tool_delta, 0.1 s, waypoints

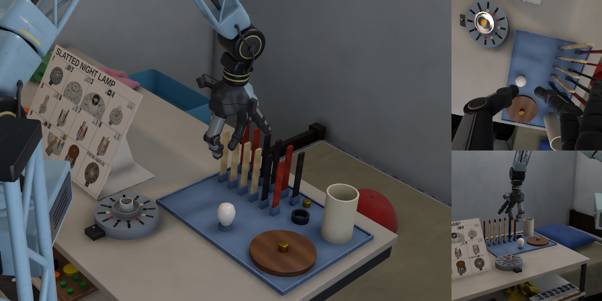R 42 834 1445, -7 100 4, 62 1 78, 30, tips 0 -28 176, 30 125 157, 0 26 178, -30 125 157. Base. Camera 1053, 3 51 86, 100 -5 0

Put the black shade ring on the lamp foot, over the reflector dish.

R424567495500499498501t500500500i500501499m500500500r500501499 B501500500
